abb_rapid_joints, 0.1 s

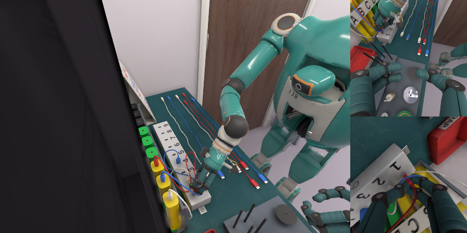R joints 58 11 -40 75 12 -72 3, 630 14 81, 66 10 -74, 44 74 50, 0, tips 0 -5 144, 12 11 147, -12 -1 143. L joints 32 52 -4 104 92 -90 40, 446 231 182, 12 -66 -74, -99 -13 -4, 23, tips 0 21 130, 12 -20 131, -12 -20 131. Torso joints 484. Base. Camera 808 253 633, -34 -68 -65, -88 47 -4
T_ROB_R: MoveAbsJ [57.5,10.5,-39.7,74.6,11.6,-72.2,2.6], vmax, fine, tool0;
T_ROB_R: g_MoveTo 0.0;
T_ROB_R: Set_thumb [0.0,-4.6,143.9];
T_ROB_R: Set_index [11.5,11.1,147.1];
T_ROB_R: Set_middle [-11.5,-0.7,142.9];
T_ROB_L: MoveAbsJ [32.3,51.8,-4.2,103.8,92.4,-89.8,40.2], vmax, fine, tool0;
T_ROB_L: g_MoveTo 23.5;
T_ROB_L: Set_thumb [0.0,20.9,129.6];
T_ROB_L: Set_index [11.5,-19.8,130.9];
T_ROB_L: Set_middle [-11.5,-19.7,130.8];
Set_torso [483.9];
Set_base [0.0,0.0,0.0];

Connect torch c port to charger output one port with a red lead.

T_ROB_R: MoveAbsJ [57.4,10.4,-39.9,73.9,11.5,-71.5,2.6], vmax, fine, tool0;
T_ROB_R: Set_thumb [0.0,21.1,126.8];
T_ROB_R: Set_index [11.5,-15.0,134.0];
T_ROB_R: Set_middle [-11.5,-14.8,134.5];
T_ROB_L: MoveAbsJ [32.4,51.8,-4.2,103.8,92.4,-89.8,40.2], vmax, fine, tool0;
T_ROB_L: g_MoveTo 23.6;
T_ROB_L: Set_thumb [0.0,21.3,129.6];
T_ROB_L: Set_index [11.5,-19.9,130.8];
T_ROB_L: Set_middle [-11.5,-20.6,130.7];
Set_base [-0.2,-0.1,0.0];
